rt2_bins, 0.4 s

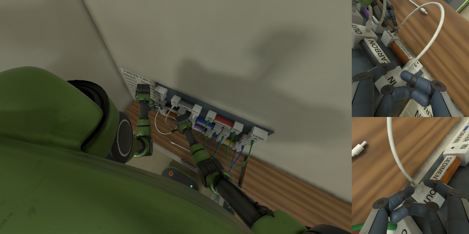R 468 215 898, 36 41 -84, 48 69 54, 0, tips 0 0 141, 12 35 147, -12 -21 98. L 469 415 1016, 30 -40 -87, -53 68 -50, 0, tips 0 -10 133, 12 -36 146, -12 20 97. Base. Camera 94 37 1795, 43 24 -87, 49 -87 0

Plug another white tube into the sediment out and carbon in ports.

0 70 116 123 125 114 101 255 128 128 128 128 128 128 128 128 128 85 107 121 158 130 144 255 128 134 134 128 128 128 128 128 128 128 128 128
